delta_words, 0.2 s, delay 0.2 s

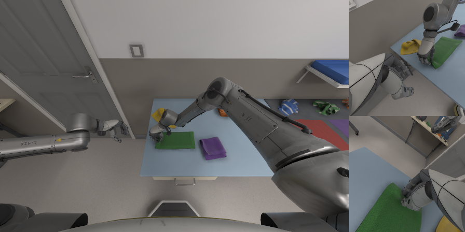R -111 720 418, 12 99 -5, -99 12 -1, 8, tips 16 38 134, 25 62 136, 6 62 136, -11 60 132. L -290 569 351, 17 97 -15, -33 -8 -94, 36, tips 14 -25 134, 25 -77 136, 6 -77 135, -11 -77 132. Base. Head 0 48. Camera 1498, 0 74 67, 100 0 0

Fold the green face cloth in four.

R right 1 down 3 near 1 tipaway 0 close 8t500501500i500491500m500491499r500491500 L right 0 close 1t500500500i500500500m500500500 B500500500
